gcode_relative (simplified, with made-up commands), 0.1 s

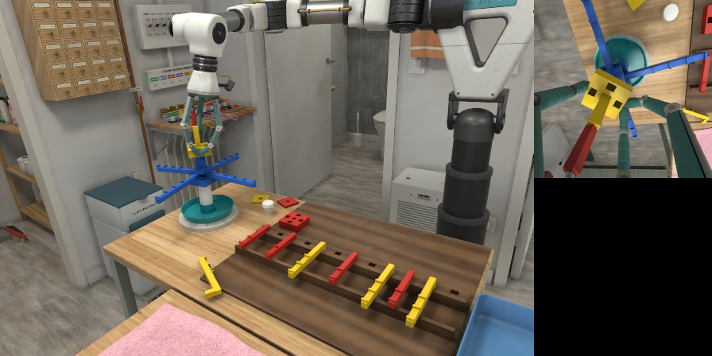R 547 -545 1060, 16 -13 -98, 63 78 0, 35, tips 0 -62 199, 5 3 199, -2 3 200. Base. Camera 1140 169 1339, -71 -59 -38, -61 79 -7

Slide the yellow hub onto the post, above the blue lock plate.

G91 G1 X0.0 Y0.0 Z0.0 A0.0 B0.0 C0.0 S54.3
